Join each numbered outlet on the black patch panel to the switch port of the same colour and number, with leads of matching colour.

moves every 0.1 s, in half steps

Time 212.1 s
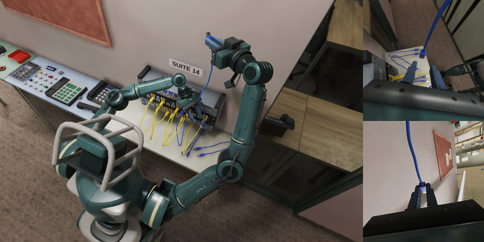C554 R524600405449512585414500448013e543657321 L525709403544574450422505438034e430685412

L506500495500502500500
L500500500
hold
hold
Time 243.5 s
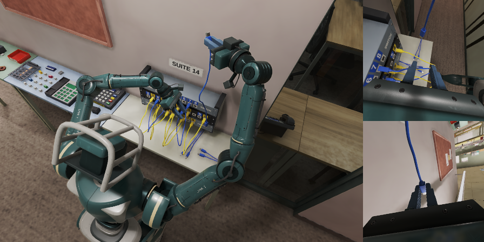C554 R524600405449513585414500448013e543657321 L507706408558577472456500410034e401670417

hold
hold
hold
hold
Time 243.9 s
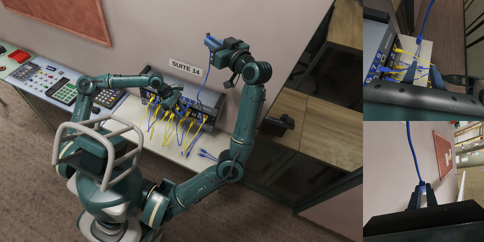C554 R524600405449513585414500448013e543657321 L507706408558577472456500410034e401670417

hold
hold
hold
hold
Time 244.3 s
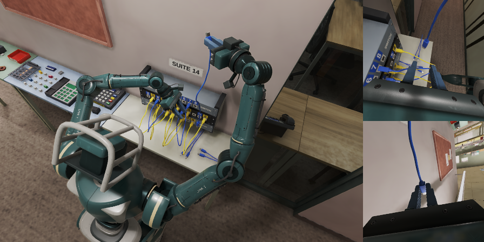C554 R524600405449513585414500448013e543657321 L507706408558577472456500410034e401670417

hold
hold
hold
hold
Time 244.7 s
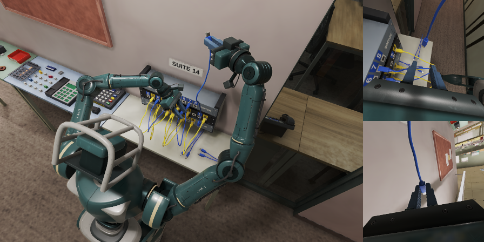C554 R524600405449513585414500448013e543657321 L507706408558577472456500410034e401670417

hold
hold
hold
hold
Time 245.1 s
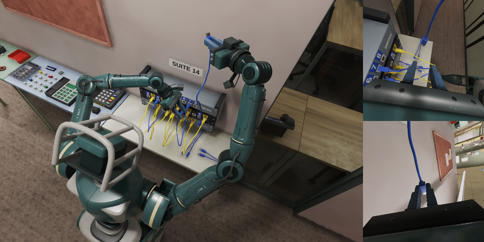C554 R524600405449513585414500448013e543657321 L507706408558577472456500410034e401670417

hold
hold
hold
hold
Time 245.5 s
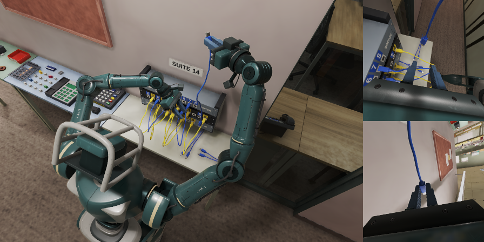C554 R524600405449513585414500448013e543657321 L507706408558577472456500410034e401670417

hold
hold
hold
hold
hold
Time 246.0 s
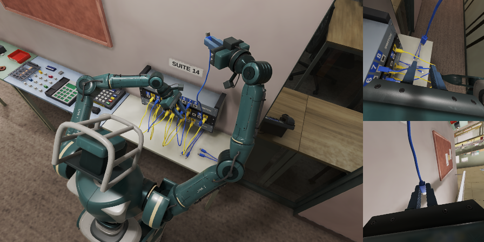C554 R524600405449513585414500448013e543657321 L507706408558577472456500410034e401670417

L503502501
L512506501500504500500
L523512502500510500500
L532516502499518498500
